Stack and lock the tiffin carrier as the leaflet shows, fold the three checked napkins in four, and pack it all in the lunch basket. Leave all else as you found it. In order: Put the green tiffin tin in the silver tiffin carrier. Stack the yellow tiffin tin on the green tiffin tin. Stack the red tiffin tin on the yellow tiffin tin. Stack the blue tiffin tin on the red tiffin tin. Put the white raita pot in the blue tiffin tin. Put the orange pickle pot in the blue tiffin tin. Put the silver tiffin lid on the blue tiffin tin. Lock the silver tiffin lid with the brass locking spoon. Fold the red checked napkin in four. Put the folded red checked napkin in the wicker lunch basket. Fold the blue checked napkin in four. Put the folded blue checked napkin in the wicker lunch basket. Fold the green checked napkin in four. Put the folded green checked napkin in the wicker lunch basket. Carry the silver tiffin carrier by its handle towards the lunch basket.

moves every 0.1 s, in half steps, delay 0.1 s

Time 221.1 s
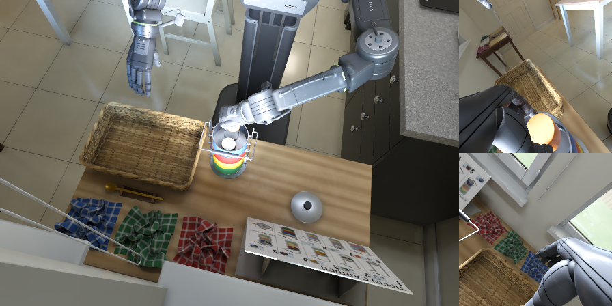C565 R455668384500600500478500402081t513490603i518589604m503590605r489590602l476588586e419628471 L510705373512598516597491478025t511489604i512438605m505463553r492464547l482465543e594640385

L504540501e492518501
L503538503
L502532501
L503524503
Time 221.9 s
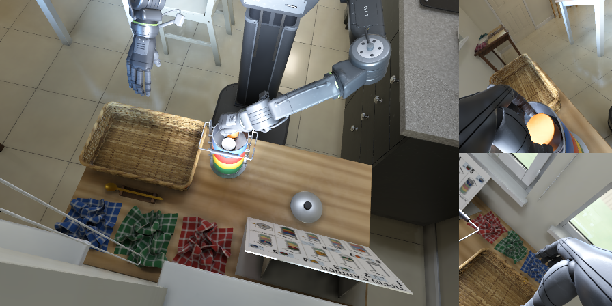C565 R455668384500600500478500402081t513490603i518589604m503590605r489590602l476588586e419627471 L510714373512598515597491478025t511489604i512438605m505463553r492464547l482465543e592645385

hold
L502500501
L502502501
L503506503
L503508503t502481497
L503510503
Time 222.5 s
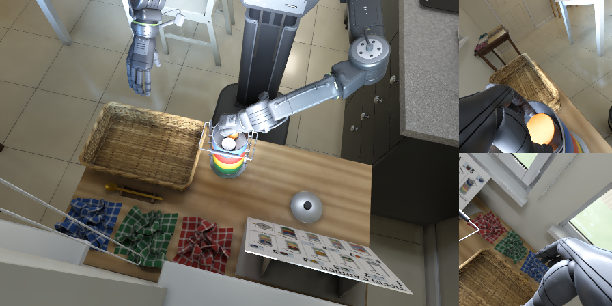C565 R455668384500600500478500402081t513490603i518589604m503590605r489590602l476588586e419627471 L510715373512598515597491478025t511489604i512438605m505463553r492464547l482465543e592646385

L503510503
L503510503
L502510501
L502508501
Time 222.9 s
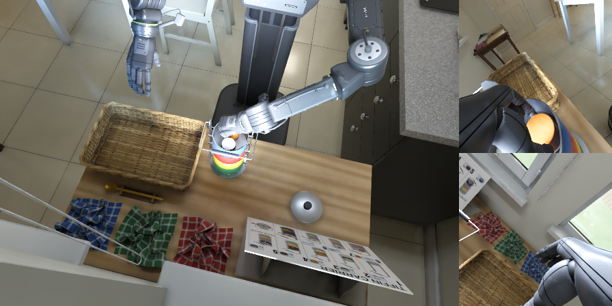C565 R455668384500600500478500402081t513490603i518589604m503590605r489590602l476588586e419627471 L510717373512598515597491478025t511489604i512438605m505463553r492464547l482465543e592647385

hold
L503504503
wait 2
Lt501490499i502509498
Lt499500500i500500501
Lt500501500i500499500
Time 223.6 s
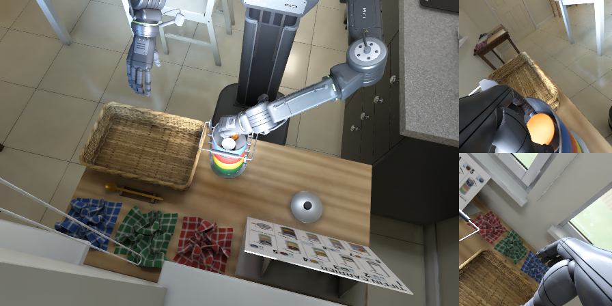C565 R455668384500600500478500402081t513490603i518589604m503590605r489590602l476588586e419627471 L510718373512598515597492478026t512489604i512439605m505463553r492464547l482465543e592648385

Lt500501500i500499500
Lt500502500i500498500
Lt500502500i500498500
Lt501504500i500493500m500501503r500502502l500500502
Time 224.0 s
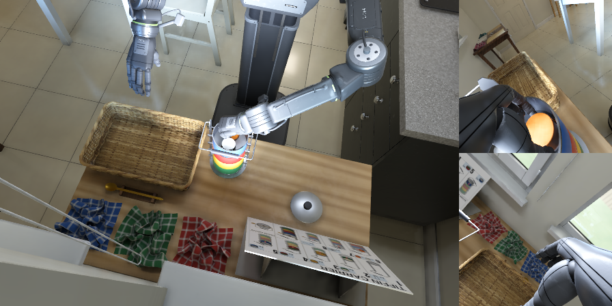C565 R455668384500600500478500402081t513490603i518589604m503590605r489590602l476588586e419627471 L510718373512598515597491478030t511492604i512436605m505463553r492464547l482465543e591648385

Lt501502500m500500505r500501502l500501503
Lt501499500m500500505r500502505l501502505
Lm500500505r500500504
L502494501m500500504r500501503l500500502
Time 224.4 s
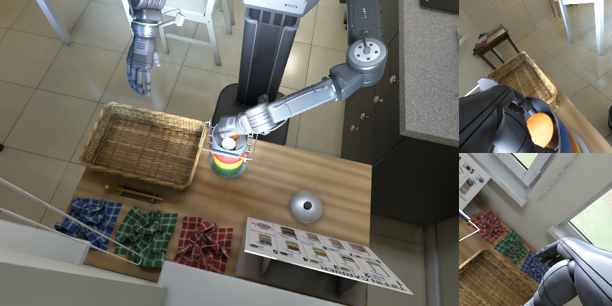C565 R455668384500600500478500402081t513490603i518589604m503590605r489590602l476588586e419627471 L510718373512598515597491478034t512493604i512430605m505463558r492466551l482467547e592648385

L503488500m500500503r500500502l500500501
L503478500m500500502l500500501
L503468500r500500502
L503460500l500500501
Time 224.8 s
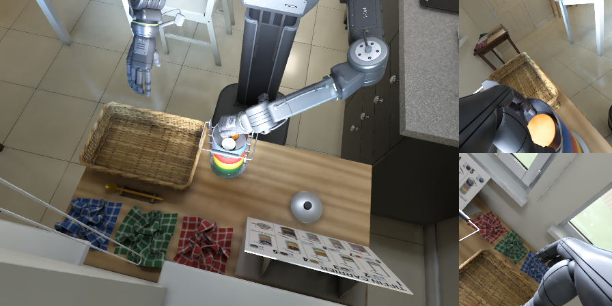C565 R455668384500600500478500402081t513490603i518589604m503590605r489590602l476588586e419627471 L510716373512598515597491478033t512492604i512430605m505463562r492466554l482467549e592647385

L500456500l500500501
L500460500r500500501e498474499
L503466500e498476499
L503476500e498486499
